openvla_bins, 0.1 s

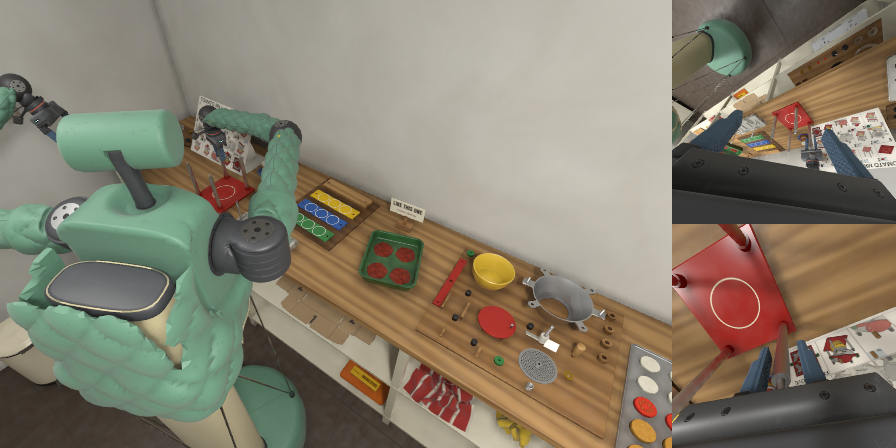R -551 -323 1698, 1 72 70, -67 -51 54, 36. L -967 -321 1308, 43 61 66, -12 -69 71, 110. Base. Camera 1098, -1 -71 -70

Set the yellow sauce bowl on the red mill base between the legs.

128 128 127 128 128 128 84 128 128 127 128 128 128 255 128 128 128
